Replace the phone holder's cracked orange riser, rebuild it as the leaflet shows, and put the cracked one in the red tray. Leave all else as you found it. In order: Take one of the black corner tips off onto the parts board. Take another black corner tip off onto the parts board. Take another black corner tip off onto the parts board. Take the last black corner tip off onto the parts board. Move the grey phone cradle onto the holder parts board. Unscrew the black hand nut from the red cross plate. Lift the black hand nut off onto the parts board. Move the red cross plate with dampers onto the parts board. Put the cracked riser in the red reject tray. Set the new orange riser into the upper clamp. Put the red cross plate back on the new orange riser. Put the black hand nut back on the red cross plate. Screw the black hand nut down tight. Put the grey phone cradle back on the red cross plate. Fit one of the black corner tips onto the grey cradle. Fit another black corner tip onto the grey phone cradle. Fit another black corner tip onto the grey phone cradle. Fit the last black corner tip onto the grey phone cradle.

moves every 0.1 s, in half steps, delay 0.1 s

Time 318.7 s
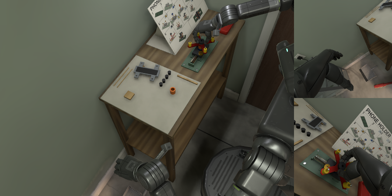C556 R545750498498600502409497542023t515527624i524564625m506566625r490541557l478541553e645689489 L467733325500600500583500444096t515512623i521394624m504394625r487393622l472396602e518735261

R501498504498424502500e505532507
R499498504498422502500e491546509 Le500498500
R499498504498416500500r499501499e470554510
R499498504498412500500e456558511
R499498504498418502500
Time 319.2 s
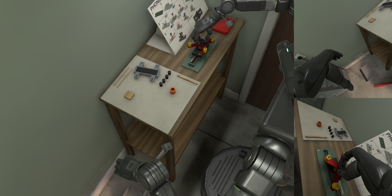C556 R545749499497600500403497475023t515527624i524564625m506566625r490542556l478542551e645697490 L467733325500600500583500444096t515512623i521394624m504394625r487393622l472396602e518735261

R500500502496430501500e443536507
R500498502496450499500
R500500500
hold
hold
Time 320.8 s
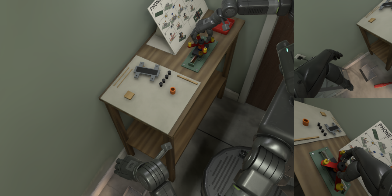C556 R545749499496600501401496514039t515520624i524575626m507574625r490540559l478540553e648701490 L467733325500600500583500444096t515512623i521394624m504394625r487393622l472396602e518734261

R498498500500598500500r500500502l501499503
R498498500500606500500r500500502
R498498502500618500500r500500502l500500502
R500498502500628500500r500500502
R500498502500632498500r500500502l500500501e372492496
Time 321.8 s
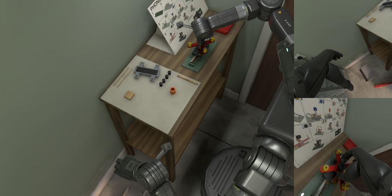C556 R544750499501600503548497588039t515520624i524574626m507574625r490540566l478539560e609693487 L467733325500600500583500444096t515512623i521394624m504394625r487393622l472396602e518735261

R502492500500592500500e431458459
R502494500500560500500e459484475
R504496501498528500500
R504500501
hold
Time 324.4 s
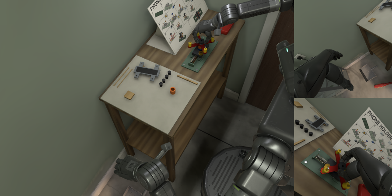C556 R545749498497600502407497537022t515528624i524564625m506566625r490541557l478541552e647690489 L467733325500600500583500444096t515512623i521394624m504394625r487393622l472396602e518735261

R501498506500422500500e491548509 Le502498498
R501498504498418500500i499493498r499501499e472556511
R499498504498412500500e456556511
R499498504498414502500e444552509
R500498502498428502500
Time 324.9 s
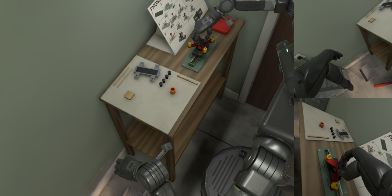C556 R545749499497600500405497470022t515528624i524564625m506566625r490542556l478541551e643700491 L467733325500600500583500444096t515512623i521394624m504394625r487393622l472396602e518735261

R502500502496448499500
R500500500498474500500
R500498500498490500500
hold
hold
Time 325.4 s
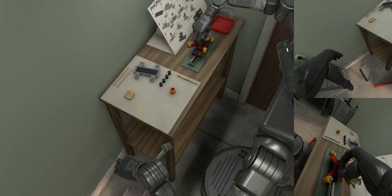C556 R545749499496600498423496437022t515528624i524564625m506566625r490542556l478541551e635704491 L467733325500600500582500443096t515512623i521394624m504394625r487393622l472396602e518735261

Rt498510498i499495499m500494498
R500498500500504498500t499504499i500498499m500498499
R500498500500520500500t500500499i500501500m500501500
R502498502500542500500t500499500
R502498502500566500500t500499500i500502500m500502500
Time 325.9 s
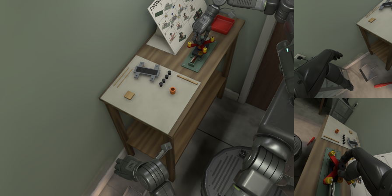C556 R545749499497600498418496443025t515525624i524565625m506567625r490542556l478541551e636704491 L467733325500600500583500444096t515512623i521394624m504394625r487393622l472396602e518735261

R502498500500582500500t500499500i500502500m500502500
R502498500500588502500t500496500i499506500m500505500r500500501l500500501
R502498498500588502500t500495500i499508500m500505500r500500503
R500498498500588502500i500506500r500499503l501498505
R500498498500590500500i500502500r500498507l501499503
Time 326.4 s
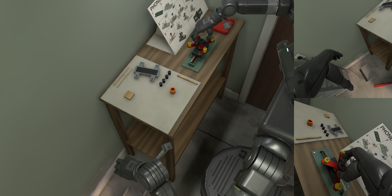C556 R545749499496600500400496508037t515521624i523573626m506573625r490542558l478541552e647702490 L467733325500600500583500444096t515512623i521394624m504394625r487393622l472396602e518735261

R498498500500594500500l501498504
R498498500500598500500r500500504l501498503
R498498500500606500500r500500502
R500498502500618500500r500500502l500500502e408486506
R500498502500630500500
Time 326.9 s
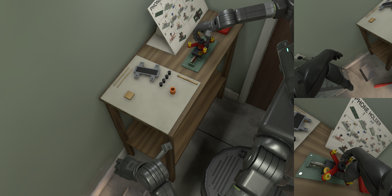C556 R545749499497600502438497578039t515520624i523574626m506574625r490540565l479538558e642701491 L467733325500600500583500444096t515512623i521394624m504394625r487393622l472396602e518734261

R500498502502632498500
R500502500500632498500e369490487
R500502498501632496500e368456473
R502500500499632496500e380434463
R502494500501632496500e387422449
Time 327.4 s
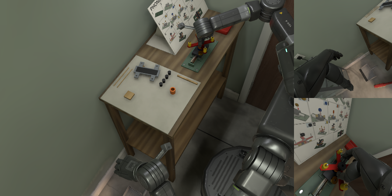C556 R544750499501600503541497591039t515520624i523574626m506574625r490540566l479539559e614697489 L467733325500600500583500443096t515512623i521394624m504394625r487393622l472396602e518735261

R504494501500618498500e409442452
R502492500500588498500e435458459
R504496501500554500500e463478475
R504496501500526500500
hold
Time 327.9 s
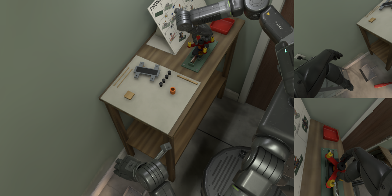C556 R544749499504600502592496538039t515520624i523574626m506574625r490540566l479539559e594684480 L466733325500600500583500444096t515512623i521394624m504394625r487393622l472396602e518735261

hold
hold
hold
hold
Rt500505500i500494500m500494500
R502498500500496502500t500511500i500488500m500489500
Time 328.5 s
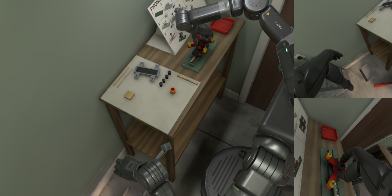C556 R545749499504600502593496537039t515520624i523574626m506574625r490540566l479539559e594684479 L466733325500600500583500444096t515512623i521394624m504394625r487393622l472396602e518735261

R502498500500478500500t500511500i500488500m500489500
R502498500500456500500t500503500i500493499m500494499
R502498500500420500500t501503499i500496499m500498499
R502500502500392502500t501511497i499494498m500496498r500500498l500501498e570468521
R502498500500374500500t502518495i498491497m500493497r500500497l501500497
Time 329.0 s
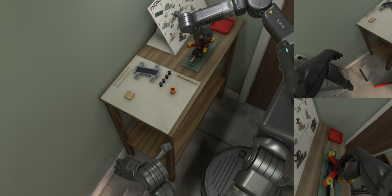C556 R545749499503600502579496561025t515525625i524566626m506565626r490540566l479539559e598682481 L467733325500600500582500443096t515512623i521394624m504394625r487393622l472396602e518735261

R504498499500370500500r500500497l501501497
R502498498500370500500t502518495i499489497m500491497r500500497l501501498e622518536
R502498500500370500500t501518495r500500497l501501498
R502498500500372500500r500500497l500500498
R504498499500376500500r500500497l500500498e622532509
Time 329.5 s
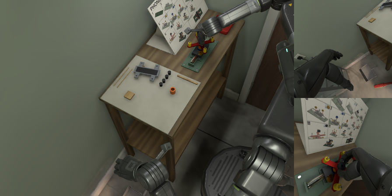C556 R544749499500600504484496599023t515527624i525565626m506564626r490540561l479540555e624682488 L467733325500600500583500444096t515512623i521394624m504394625r487393622l472396602e518735261

R504498499500388502500
R502498500500404502500r500501497l500501498
R502500500498414500500
R502500500498418500500
R502498500498422500500
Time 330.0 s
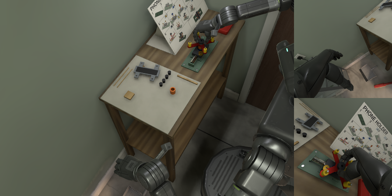C556 R544749499497600502412496548023t515527624i525565626m506565626r490541557l478541552e645689489 L467733325500600500583500444096t515512623i521394624m504394625r487393622l472396602e518735261

R502498502498424502500i497489497r500501499l500501499e503530504
R502498502498420500500e489544509 Le498502500
R502500502500416500500e475554509
R502498500500412500500r500501499e456554511
R502500500498416500500e442550509
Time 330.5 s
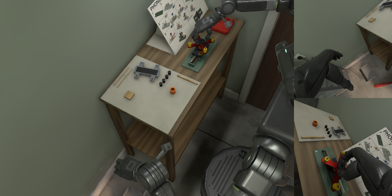C556 R544749499497600500402497483023t515527624i524565626m506564626r490542556l478542551e645697490 L467733325500600500583500444096t515512623i521394624m504394625r487393622l472396602e518735261

R502500498498428500500
R502500498498450500500
hold
hold
hold
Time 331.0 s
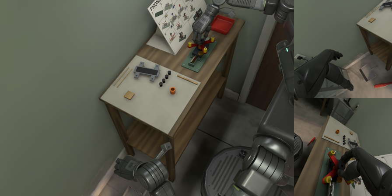C556 R544749499496600498422496438023t515527624i524565626m506564626r490543556l478542551e635704491 L467733325500600500583500443096t515512623i521394624m504394625r487393622l472396602e518735261

R502500500500498498500t501513497i499491498m500494498
R502500500500502498500t500505499i500497499m500498499
R502498500500520500500t500499500i500501500m500501500
R504498501500542500500t500499500
R504498501500564500500t500498500i499502500m500502500
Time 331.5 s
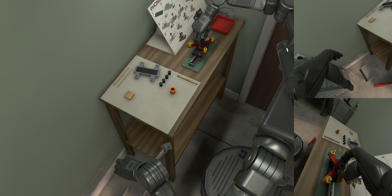C556 R544749499497600498420496441025t515526624i524566626m506566626r490543556l478542551e636704491 L467733325500600500583500444096t515512623i521394624m504394625r487393622l472396602e518735261

R502498498500580500500t501498500i500502500m500502500
R500496498500588502500t501495500i500507500m500507500r500499502l500499501
R500496498500588502500t500495500i500507499m500507499r500497503
R500496498500586502500t500497500i500504499r500498505l501498505
R500498498500586502500l501499503
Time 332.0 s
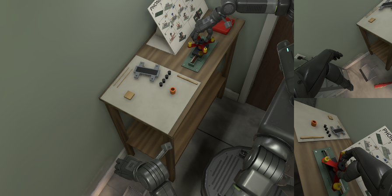C556 R545749499497600500400497500037t515521624i524573626m506573626r490541557l478541552e647702490 L467733325500600500583500444096t515512623i521394624m504394625r487393622l472396602e518735261

R498498500500590500500r500500503l501499506
R498498500500598500500m500499500r500501504
R498498500500606500500l500499504e438490508
R500498502502618500500r500500502
R500498502502628500500r500500502l500500501e385486503
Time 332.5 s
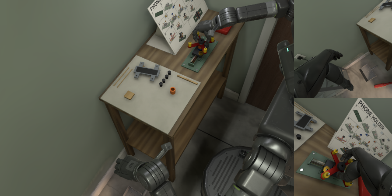C556 R545749499497600502429497570039t515520624i524574625m506574625r490541564l479539559e642701491 L467733325500600500583500444096t515512623i521394624m504394625r487393622l472396602e518735261

R498498502500630498500
R500498502500630498500r500500501e367484485
R500500498498632498500e368460473
R502500498501634496500e380438463
R504498501501634496500e383428451
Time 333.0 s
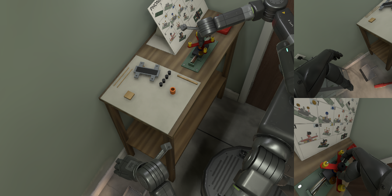C556 R544749499500600503528497596039t515520624i524574625m506573625r490541566l479539560e615696489 L467733325500600500583500444096t515512623i521394624m504394625r487393622l472396602e518735261

R504496501500620498500e403440451
R502492500500594500500e431458459
R502496500500560500500e459484475
R504494501500528500500
hold
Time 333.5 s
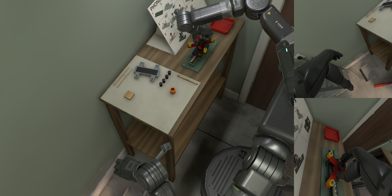C556 R544749499503600502591496540039t515520624i524574625m506573625r490541566l479539560e595684480 L466733325500600500583500444096t515512623i521394624m504394625r487393622l472396602e518734261

R502498500498500500500
hold
hold
Rt500502500i500498500m500498500
R502498500500496500500t500508500i500492500m500493500
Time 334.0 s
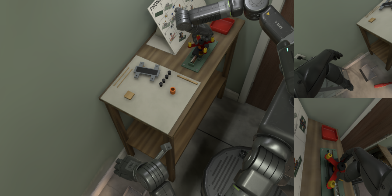C556 R544749499504600501593496537039t515520624i524574625m506573625r490541566l479539560e594685479 L466733325500600500583500444096t515512623i521394624m504394625r487393622l472396602e518735261

R502498500500480500500t500512500i500488500m500489500
R502498500500456500500t500503500i500497500m500498500
R504500501500420502500t500505498i499500499m500500499r500500499l500500499
R504500501500390502500t500511497i499497499m500497498r500500497l501500497e574470523
R504498501500376500500t501515495i499494498m500494497
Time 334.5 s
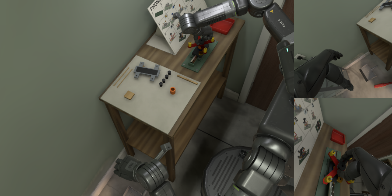C556 R544749499503600502573496569026t516526624i524567625m506568625r490541565l479539559e598683481 L466733325500600500583500444096t515512623i521394624m504394625r487393622l472396602e518735261

R504498501500370500500t500514496r500500497l501501497e605482528
R506498501500368500500t499515496i499494499m500492498r500500497l501500497
R506496501500368500500t498514496l500500498e635532531
R506498503500372500500r499500497l500500498
R506498503500376502500t497514496l500500498e624542512
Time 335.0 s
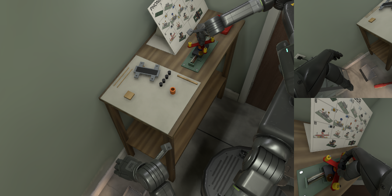C556 R544749499500600503473497596022t518528624i523565625m506567625r491540561l479539555e624681488 L467733325500600500583500443096t515512623i521394624m504394625r487393622l472396602e518735261

R506498503500390502500r500501497l500501498
R503498504500404502500
R503498504500414502500
R503498504498418502500t497514496r499501499l500501499
R503498506498422502500
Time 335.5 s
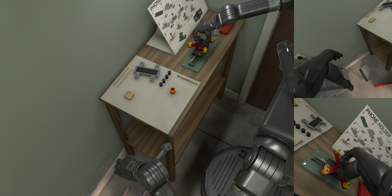C556 R545749498497600502409497542022t517528624i523565625m506567625r490541557l479540552e645689489 L467733325500600500583500444096t515512623i521394624m504394625r487393622l472396602e518735261

R501498506500424502500e503530504
R501498506500422502500t496514496r500501499l500501499e489544507 Le501496496
R501498504498416500500e470554510
R501498504498412500500e454552510
R499500504498416500500e442552509
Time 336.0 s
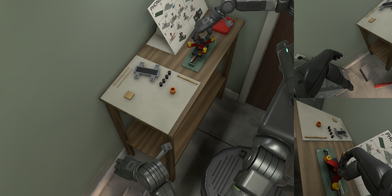C556 R545749499497600500403497476022t516528624i523565625m506567625r490543556l478542551e645697490 L467733325500600500583500444096t515512623i521394624m504394625r487393622l472396602e518734261

R500500502498428500500
R500500502498450500500
hold
hold
R502500500498500500500
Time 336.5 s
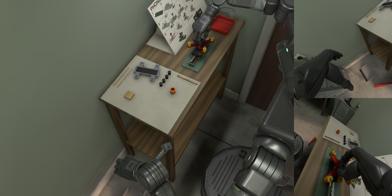C556 R545749499497600499422496437022t516528624i523564625m506567625r490543556l478542551e635704491 L467733325500600500582500443096t515512623i521394624m504394625r487393622l472396602e518734261

hold
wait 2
Rt498510498i500496499m500494498
R500500500500502500500t499504499i500499499m500498499
R500498500500520500500t500499500i500501500m500501500
R500498502500542500500i500502500
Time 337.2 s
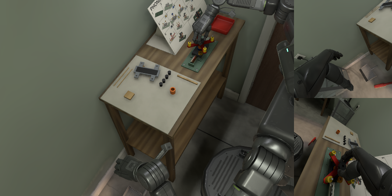C556 R545749499497600498421496438024t516527624i523565625m506567625r490543556l478542551e635704491 L467733325500600500583500444096t515512623i521394624m504394625r487393622l472396602e518734261

R500498502500566500500t500499500i500502500m500502500
R500498500500582500500t500498500i499502500m500502500
R502498498500590500500t500495500i499506500m500506500r500499501l500499501
R502496498500590502500t500494500i500507500m500504500r500497503l500500503
R500498498500590502500i501504500r500498506l500499504
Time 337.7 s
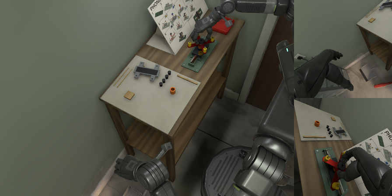C556 R545749499497600500400497494034t515523624i523571625m506573625r490542557l478542552e646703490 L467733325500600500583500444096t515512623i521394624m504394625r487393622l472396602e518734261

R498498498500590502500t500498500l501498506
R498498498500594500500r500500503l501498504
R498496500500598500500r500500502l500500502
R500498502500608500500r500500502l500500502e436488508
R500500502500620500500r500500502
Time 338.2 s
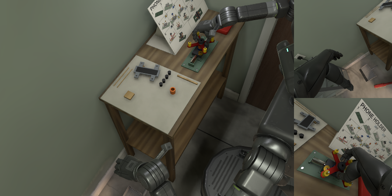C556 R545749499497600502425497566039t515519624i524574625m506573625r490540563l478540558e645702491 L467733325500600500583500444096t515512623i521394624m504394625r487393622l472396602e518734261

R500498502502628500500r500500502
R498498502500632498500r500500502l501499501e372496496
R500500500500632498500e369484485
R500500500501632496500e371452471
R502498498501634496500e382434461
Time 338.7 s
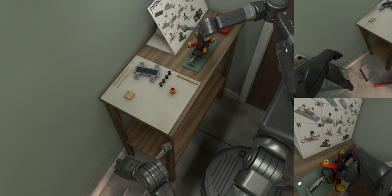C556 R544750499500600503521497598039t515519624i524574625m506573625r490540566l479539560e619699490 L467733325500600500583500444096t515512623i521394624m504394625r487393622l472396602e518734261

R504496501500634498500e387422449
R504496501500614498500e411442452
R502492502500586498500e437458460
R502496500498552500500e463484477
hold
